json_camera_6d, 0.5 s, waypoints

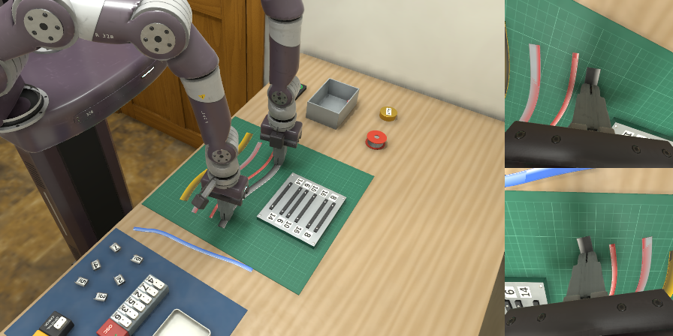R -60 106 1044, 0 69 72, -93 -27 25, 1. L 72 -25 1169, 0 69 72, 94 25 -24, 1. Base. Camera 842, 0 -69 -72
{"right": {"position": [-0.060, 0.106, 1.044], "rotation": [-0.367, 0.674, -0.641, -0.930, -0.265, 0.253], "gripper": 0.001}, "left": {"position": [0.072, -0.025, 1.169], "rotation": [0.350, -0.676, 0.648, 0.937, 0.254, -0.241], "gripper": 0.001}, "base": [0.000, 0.000, 0.000]}

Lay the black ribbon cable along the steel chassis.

{"right": {"position": [-0.046, 0.088, 1.011], "rotation": [-0.402, 0.668, -0.626, -0.915, -0.290, 0.279], "gripper": 0.000}, "left": {"position": [0.085, -0.045, 1.137], "rotation": [0.385, -0.665, 0.640, 0.923, 0.280, -0.265], "gripper": 0.000}, "base": [0.000, 0.000, 0.000]}
